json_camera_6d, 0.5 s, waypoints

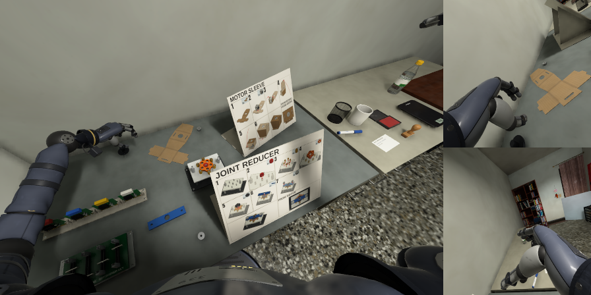R 441 -249 285, -1 -47 88, 94 -30 -16, 96, tips 15 -12 123, 21 106 124, 4 106 125, -13 107 122, -28 104 102. L -403 -32 699, 16 35 92, -44 86 -25, 40, tips 15 -20 125, 24 -74 126, 6 -74 126, -10 -40 66, -22 -39 60. Base. Camera 654, 0 -62 -79
{"right": {"position": [0.441, -0.249, 0.285], "rotation": [-0.340, -0.829, -0.444, 0.940, -0.302, -0.155], "gripper": 0.096, "thumb": [0.015, -0.012, 0.123], "index": [0.021, 0.106, 0.124], "middle": [0.004, 0.106, 0.125], "ring": [-0.013, 0.107, 0.122], "little": [-0.028, 0.104, 0.102]}, "left": {"position": [-0.403, -0.032, 0.699], "rotation": [0.881, 0.368, -0.297, -0.443, 0.861, -0.249], "gripper": 0.040, "thumb": [0.015, -0.020, 0.125], "index": [0.024, -0.074, 0.126], "middle": [0.006, -0.074, 0.126], "ring": [-0.010, -0.040, 0.066], "little": [-0.022, -0.039, 0.060]}, "base": [0.000, 0.000, 0.000]}

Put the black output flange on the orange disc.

{"right": {"position": [0.441, -0.249, 0.285], "rotation": [-0.340, -0.829, -0.444, 0.941, -0.302, -0.155], "gripper": 0.096, "thumb": [0.015, -0.012, 0.123], "index": [0.021, 0.106, 0.124], "middle": [0.004, 0.106, 0.125], "ring": [-0.013, 0.107, 0.122], "little": [-0.028, 0.104, 0.102]}, "left": {"position": [-0.496, -0.024, 0.752], "rotation": [0.997, 0.064, -0.053, -0.083, 0.832, -0.548], "gripper": 0.040, "thumb": [0.015, -0.019, 0.125], "index": [0.024, -0.074, 0.126], "middle": [0.006, -0.075, 0.125], "ring": [-0.010, -0.040, 0.066], "little": [-0.021, -0.039, 0.060]}, "base": [0.000, 0.000, 0.000]}
